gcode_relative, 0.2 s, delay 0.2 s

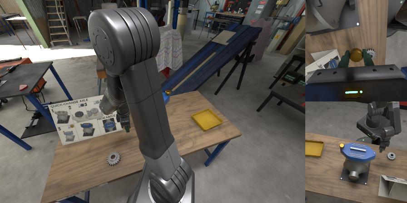R 281 282 203, 0 -1 -100, -89 -46 0, 37. Camera -89 24 793, 72 20 -67, 27 -96 0

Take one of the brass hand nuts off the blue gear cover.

G91 G1 X-5.2 Y-1.1 Z-47.0 A0.1 B-0.2 C-15.4 S27.2
